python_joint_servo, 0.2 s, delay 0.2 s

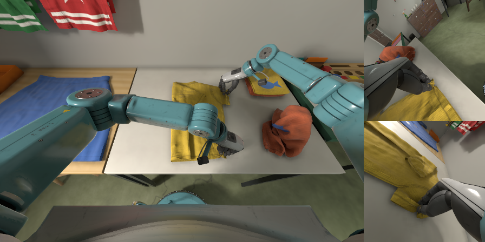R joints 85 34 -76 53 108 -64 -62, 645 -221 796, 0 -1 -100, 31 95 -1, 0, tips 15 36 125, 21 48 125, 6 50 125. L joints 82 3 -93 105 59 -56 15, 331 -158 796, 1 -1 -100, 1 100 -1, 0, tips 15 -38 125, 22 -52 126, 5 -50 125. Torso joints 203. Base. Head 0 57. Camera 182 0 1242, 54 0 -84, 0 -100 0
right.servo_j([1.488, 0.587, -1.330, 0.927, 1.888, -1.120, -1.088])
right.gripper.move(0.000)
right.move_thumb(0.015, 0.036, 0.125)
right.move_index(0.021, 0.048, 0.125)
right.move_middle(0.006, 0.050, 0.125)
left.servo_j([1.430, 0.044, -1.618, 1.838, 1.037, -0.974, 0.265])
left.gripper.move(0.000)
left.move_thumb(0.015, -0.038, 0.125)
left.move_index(0.022, -0.052, 0.126)
left.move_middle(0.005, -0.050, 0.125)
torso.move(0.203)
base.move(0.000, 0.000, 0.000)
head.move(0.000, 1.000)

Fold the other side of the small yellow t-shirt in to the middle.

right.servo_j([1.495, 0.594, -1.327, 0.945, 1.886, -1.129, -1.081])
right.move_thumb(0.020, 0.072, 0.107)
right.move_index(0.018, 0.025, 0.112)
right.move_middle(0.005, 0.038, 0.118)
left.servo_j([1.432, 0.046, -1.617, 1.841, 1.042, -0.976, 0.265])
left.move_thumb(0.019, -0.075, 0.107)
left.move_index(0.018, -0.027, 0.114)
left.move_middle(0.005, -0.040, 0.119)
head.move(-0.003, 1.000)
